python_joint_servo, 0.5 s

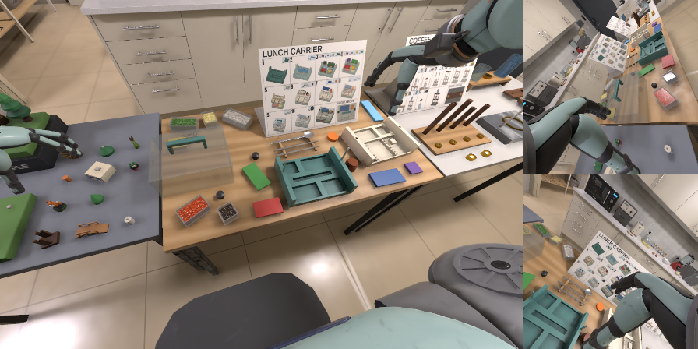R joints 45 126 -27 125 119 -60 63, 419 -367 338, -1 10 -100, 99 -15 -2, 81, tips 13 -10 103, 18 89 104, 3 90 105. L joints 89 101 -76 120 126 -55 2, 451 280 261, 0 0 -100, -67 74 0, 81, tips 13 10 103, 18 -89 104, 3 -90 105. Torso joints 216. Base. Camera 147 -22 567, 53 -19 -83, -28 -96 5
right.servo_j([0.787, 2.198, -0.463, 2.188, 2.077, -1.054, 1.097])
right.gripper.move(0.081)
right.move_thumb(0.013, -0.010, 0.103)
right.move_index(0.018, 0.089, 0.104)
right.move_middle(0.003, 0.090, 0.105)
left.servo_j([1.552, 1.759, -1.334, 2.100, 2.199, -0.956, 0.042])
left.gripper.move(0.081)
left.move_thumb(0.013, 0.010, 0.103)
left.move_index(0.018, -0.089, 0.104)
left.move_middle(0.003, -0.090, 0.105)
torso.move(0.216)
base.move(0.000, 0.000, 0.000)

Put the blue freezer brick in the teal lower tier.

right.servo_j([1.110, 1.690, -0.812, 1.812, 1.935, -1.559, 1.801])
left.servo_j([1.551, 1.759, -1.335, 2.099, 2.199, -0.954, 0.039])
